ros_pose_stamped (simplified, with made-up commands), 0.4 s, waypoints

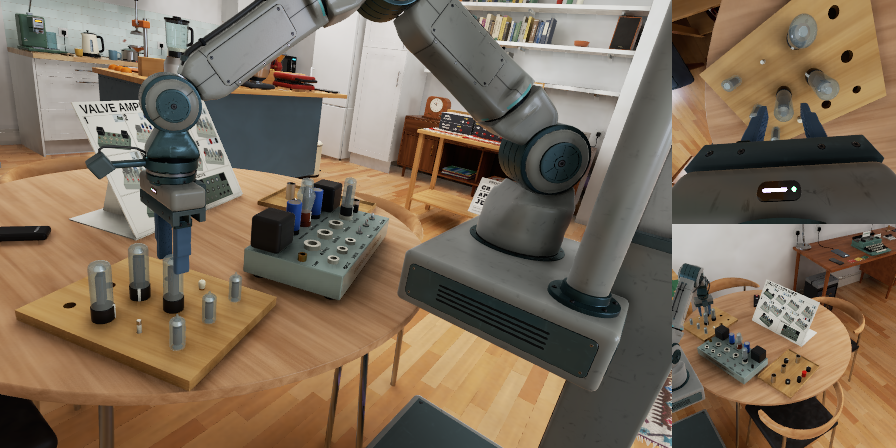R 411 476 836, 0 0 -100, 99 -11 0, 47. Base. Camera -99 772 1128, 56 -75 -35, -77 -63 13
pose: {position: {x: 0.4112, y: 0.4762, z: 0.8357}, orientation: {x: -0.747, y: -0.665, z: 0.003, w: 0.000}}
gripper: {position: 0.0465}
base: {forward: 0.0000, left: 0.0000, turn_left: 0.000}

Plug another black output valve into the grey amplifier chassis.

pose: {position: {x: 0.4109, y: 0.4761, z: 0.8052}, orientation: {x: -0.741, y: -0.672, z: 0.003, w: 0.000}}
base: {forward: 0.0002, left: 0.0000, turn_left: 0.000}
